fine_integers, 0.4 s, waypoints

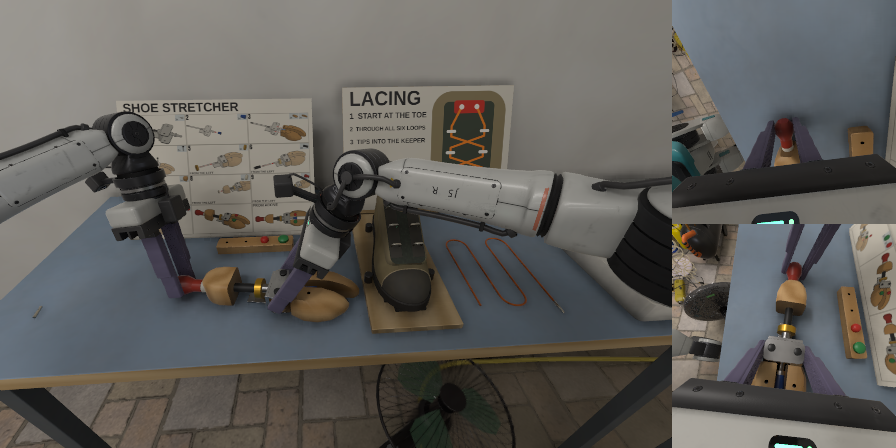R 514 128 29, 0 50 -87, 100 2 1, 68. L 512 311 26, -21 -15 -97, 98 1 -22, 32. Base. Head 4 36. Camera 157 7 426, 81 6 -58, 8 -100 0
51385,12829,2878,-19097,-19432,-5202,6778,51199,31135,2597,-21330,-22000,3971,3235,0,0,0,756,6200

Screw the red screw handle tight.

51355,12834,2891,-19126,-19388,-5125,5760,51134,31267,2465,-24398,-24288,-1726,0,5,-6,-4,760,6199
